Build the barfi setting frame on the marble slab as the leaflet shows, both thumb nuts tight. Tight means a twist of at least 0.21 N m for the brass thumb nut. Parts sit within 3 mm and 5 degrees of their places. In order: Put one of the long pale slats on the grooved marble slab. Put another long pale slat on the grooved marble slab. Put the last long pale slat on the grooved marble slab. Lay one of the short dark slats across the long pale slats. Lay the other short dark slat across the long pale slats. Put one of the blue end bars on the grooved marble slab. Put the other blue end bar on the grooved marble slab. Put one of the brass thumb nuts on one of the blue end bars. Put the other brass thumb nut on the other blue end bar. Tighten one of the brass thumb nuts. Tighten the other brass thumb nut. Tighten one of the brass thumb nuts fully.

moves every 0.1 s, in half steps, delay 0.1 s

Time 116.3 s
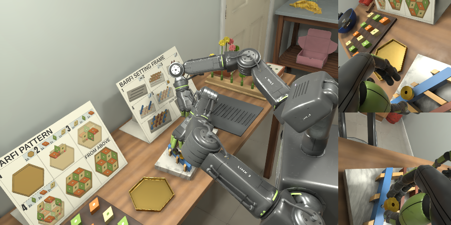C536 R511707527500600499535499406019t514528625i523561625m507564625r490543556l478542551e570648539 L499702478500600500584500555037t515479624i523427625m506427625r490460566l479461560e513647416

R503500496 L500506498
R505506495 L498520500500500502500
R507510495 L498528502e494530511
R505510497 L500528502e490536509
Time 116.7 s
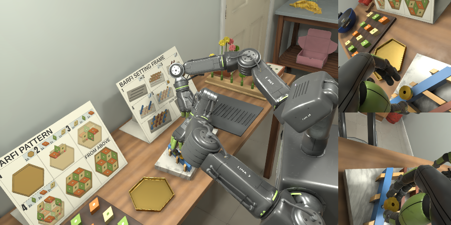C536 R511708526500600499535499406019t515528624i524561625m506563625r490543556l478542551e571648540 L499705478500600500584500555037t515479624i523427625m506427625r490460566l479461560e512650417

R503508496 L500524500500500500500t500495500i500505500m500504500e493528507
R503506496 L500520498
R503506496 L501514496i500505500m500505500
Lt500496500i500505500m500505500
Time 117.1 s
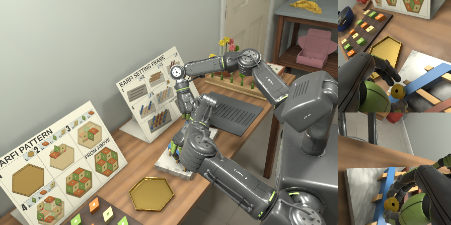C536 R512710526500600500535500406019t515528624i524561625m506563624r490543556l478542551e571649540 L499711478500600500584501555029t515475624i523431625m506431625r490460566l479461560e510654417

Lt500496500i500505500m500504500
Li500505500m500499500
Lt499496500m500499500
R500498498t500517495i498494499m500492497 L502498498500502500500t500499499i500502499m500502499
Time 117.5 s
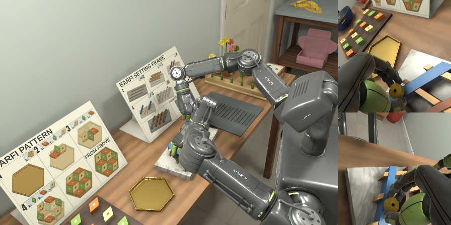C536 R512711526500600500535500406019t515528624i524561625m506563624r490543556l478542551e571649540 L498711478500600500584501555023t516471624i524435626m506433625r490460566l479461560e510654417

R498500498500502500500t500518495 L502498498500504500500t500493498i499505498m500505499r500500498l500500498
R498502498502504500500i498493498m500491497 L502498498500504500500t501492497i499506498m500506498r500500497l501500497
R498502500 Lt501490497i499507498
Lt501489497i499508498m500506498r500500497l501499497
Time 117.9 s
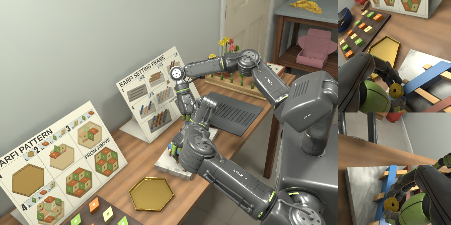C536 R512711527500600500533500406019t515528624i524561625m506563625r490543556l478542551e571649540 L498711478499600499585501553020t516470624i524436625m506434625r490460564l479461558e510654417

R496502499500502500500 Lt500488497i499509498m500507498r500500497
Lt500487496i499509497m500508497l500500498
Lt500486496i498510497r500500497l500500498
R498500500502524502500 L503498496500524500500l500500498
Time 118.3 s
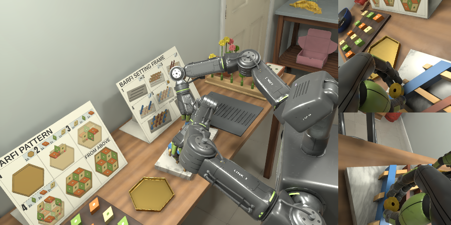C536 R512711527501600500533499405019t515529624i524561625m506563625r490543556l478542551e571649540 L498711478499600499585501553019t516469624i524436625m506434625r490460561l479460555e510654417

R498502500502566502500 L503498496500568498500r500499497l500499498e464504451
R500502500502598500500 L503498496500598498500
R500502500502610500500 L501498496502608498500r500499498l500499498e443524415
R500502500502610500500 L501498496502608500500
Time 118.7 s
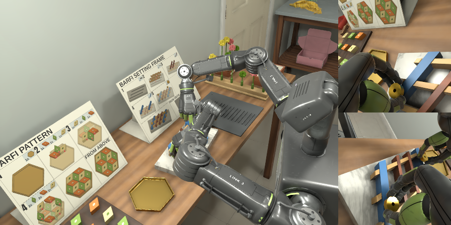C536 R512711527501600500482500402019t515529624i524561625m506563625r490543556l478542551e586648545 L499711478500600499600500504019t516469624i523436625m506434625r490459558l479460553e501656404

R500502500502610502500 L501500496502608500500
R502502500502608502500e578464493 L499500496500608500500i499508498r499499499l500499499
R500502500502606502500t499517495 L499498496500606498500
R500502500500590500500 L499498496502592498500
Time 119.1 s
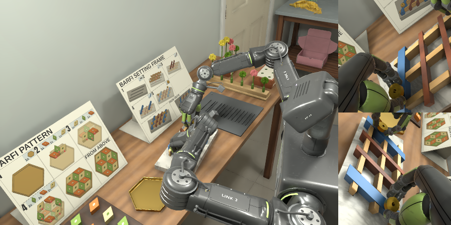C536 R511711526501600500417501444019t515529624i524561625m506564625r490543556l478542551e602639544 L499711478500600499573500432019t516470624i523437625m506435625r490459557l478459551e493661385

R502502500500564500500 L496498497504564501500r500498499
R502502500502540500500e482430448 L496498499502540500500e495510479
R504502503502532500500 L498498500502532500500
R504502503500532500500 L498498500502530500500
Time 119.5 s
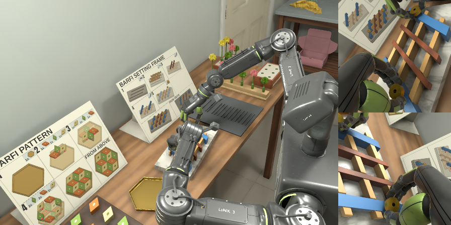C536 R511711526500600500401500484019t513529624i524561625m506564625r490543556l478542551e599624533 L499711478500600500537500407019t516470624i523438625m506435624r490457556l478458551e492665380

R502502500500532500500 L498498500500530500500
R504502503500532498500e470458452 L498498500500530500500
R504502503502526498500e481476470 L498498500502526500500
R504502501502514500500 L498498500502514500500
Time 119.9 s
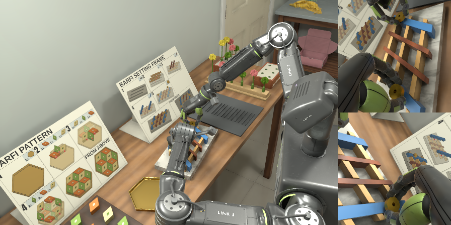C536 R511711526500600499400500507019t513529624i524561625m506564625r490543556l478542551e594616524 L499712478500600500515500401019t516470624i523438625m506436624r490457556l478458551e491668378

Rt502517495
R504502503
Lt500484495m499505499
R504502501500504498500e501504506 L498498500500504500500
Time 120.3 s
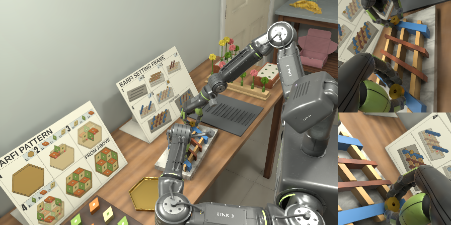C536 R511711526499600500401499510019t514529624i524561625m506564625r490543556l478542551e593615523 L499712478500600501512501401019t516470624i523438625m506436624r490457556l478458551e491668378

R506502501500516498500e505506507 L498498500500516500500
R506502503500526498500e502502502 L498498500500524500500
R504500503500528498500e496498497 L498496500502528500500
R504500503500530500500e494498497 L498496500502528500500
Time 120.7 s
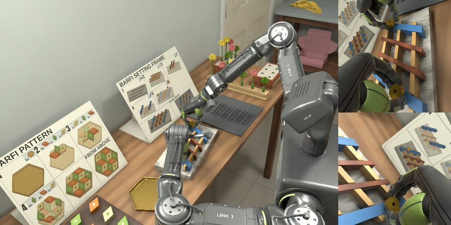C536 R511711526500600500403500522019t514529624i524561625m506564625r490543556l478542551e594615523 L498712477500600500499500400019t517470624i523437625m506436625r490457556l478458551e491670378

R506500503500530500500e496500499 L498496500500528500500
R506500503502528500500e497504504 L498496500500528500500
R504498503502528500500e496508510 L498496500502528500500
R504498501500546500500e489516516 L498496500502544500500t498484495
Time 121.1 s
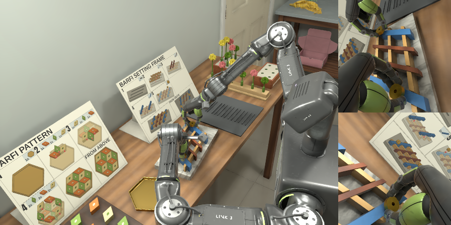C536 R511711526500600500409500542019t514529624i524562625m506564625r490543556l478542551e593616524 L498712477501600500478500402019t517470624i523437625m506436625r490457556l478458551e491673380

R504500501500574500500e470524521 L496496501500572502500
R502500500500594500500t502516495m499489495e450534520 L496496501500594502500
R502498498500604500500e430542518 L497496504502604500500
R502498498500606500500e422550517 L497496504502606498500
